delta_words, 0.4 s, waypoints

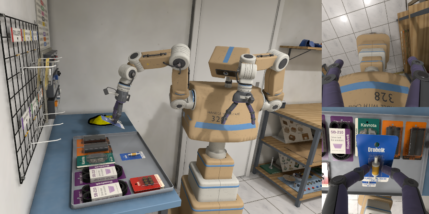R -197 367 1000, -23 97 -9, -35 0 94, 22, tips 0 -19 145, 0 20 146. L 387 329 969, 0 100 0, -99 0 -13, 126, tips 0 75 146, 0 -74 147. Base. Camera 566, 2 28 96, 100 -7 0

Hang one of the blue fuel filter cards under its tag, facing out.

R left 67 up 88 near 5 tipnear 7 tipleft 20 close 16t500520491i500470486 L right 0 tipaway 0 B500500500
